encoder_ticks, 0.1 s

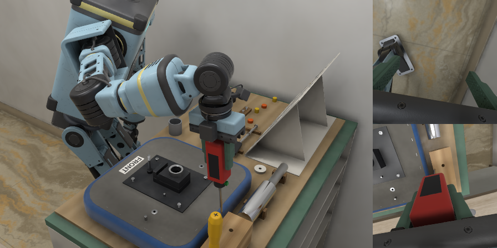R joints 126 81 -81 71 -97 108 -72, 417 -671 1118, 8 -3 -100, 86 -50 9, 42. L joints 21 10 -118 22 -4 -17 92, -24 279 341, -4 9 -100, 50 87 6, 110. Torso joints 448. Base. Camera 395 -1353 1648, -6 84 -54, 100 7 0
3486,2972,1127,2852,945,3274,1232,42,2284,2163,705,2298,2007,1855,3090,110,448,0,0,2048

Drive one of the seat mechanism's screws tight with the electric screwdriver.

3465,3072,1136,3023,991,3270,1311,32,2283,2162,705,2295,2006,1857,3090,110,448,0,0,2048
